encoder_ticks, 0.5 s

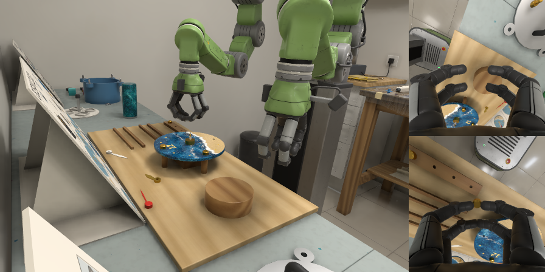R joints -24 -19 55 79 115 154 20, 415 -52 83, 0 -1 -100, -48 87 -1, 10, tips 18 -12 131, 18 14 130, -18 6 130, -18 -6 129. L joints 23 -19 76 56 61 -149 -117, 451 352 127, 0 0 -100, 91 41 0, 33, tips 18 25 131, 18 -25 131, -18 -25 130, -18 24 131. Torso joints 728. Base. Camera 851 661 340, -54 -76 -35, -83 56 6
1778,1832,2670,2947,3353,3796,2272,10,18,-12,131,18,14,130,-18,6,130,-18,-6,129,2305,1830,2913,2687,2741,355,714,33,18,25,131,18,-25,131,-18,-25,130,-18,24,131,728,0,0,2048

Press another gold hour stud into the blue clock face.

1623,2045,2534,2863,3380,3770,2451,0,18,-8,129,18,7,127,-18,2,127,-18,-1,127,2306,1828,2914,2688,2742,354,715,33,18,25,131,18,-25,131,-18,-25,131,-18,25,131,728,0,0,2048
